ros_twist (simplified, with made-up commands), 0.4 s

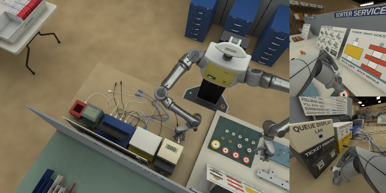R 650 -74 44, 61 21 -77, 32 -95 -1, 2, tips 18 40 122, 19 66 123, 7 48 68, -11 47 60. L 559 460 222, 46 -27 -85, -50 -87 0, 12, tips 16 -31 122, 18 -71 123, 7 -47 80, -11 -43 71. Base. Camera 1136 -30 1838, -36 -24 -90, -46 89 -5

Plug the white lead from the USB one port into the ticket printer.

right_twist: {linear: {x: 0.058, y: 0.022, z: -0.011}, angular: {x: -0.01, y: -0.01, z: -0.72}}
right_gripper: {position: 0.000}
right_thumb: {thumb_x: 0.001, thumb_y: -0.001, thumb_z: -0.002}
right_index: {index_x: 0.001, index_y: -0.002, index_z: -0.003}
right_middle: {middle_x: 0.000, middle_y: 0.000, middle_z: 0.000}
right_ring: {ring_x: 0.000, ring_y: 0.000, ring_z: 0.000}
left_twist: {linear: {x: 0.000, y: 0.000, z: 0.000}, angular: {x: 0.00, y: 0.00, z: 0.00}}
left_gripper: {position: 0.012}
left_thumb: {thumb_x: 0.000, thumb_y: 0.000, thumb_z: 0.000}
left_index: {index_x: 0.000, index_y: 0.000, index_z: 0.000}
left_middle: {middle_x: 0.000, middle_y: 0.000, middle_z: 0.000}
left_ring: {ring_x: 0.000, ring_y: 0.000, ring_z: 0.000}
cmd_vel: {linear: {x: 0.000, y: 0.000}, angular: {z: 0.000}}
